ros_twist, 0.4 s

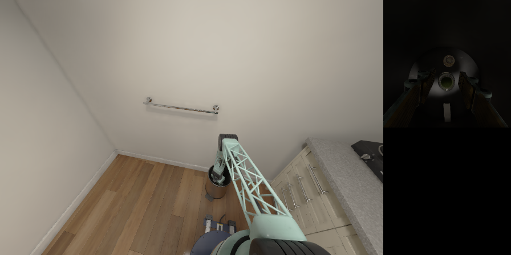R 697 -96 131, 15 -18 -97, -76 -65 0, 56. Base. Camera 63 210 1604, 73 0 -69, 0 -100 0

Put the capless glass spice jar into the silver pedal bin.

twist: {linear: {x: -0.004, y: 0.004, z: 0.145}, angular: {x: 0.00, y: 0.00, z: 0.00}}
gripper: {position: 0.056}
cmd_vel: {linear: {x: 0.000, y: 0.000}, angular: {z: 0.000}}
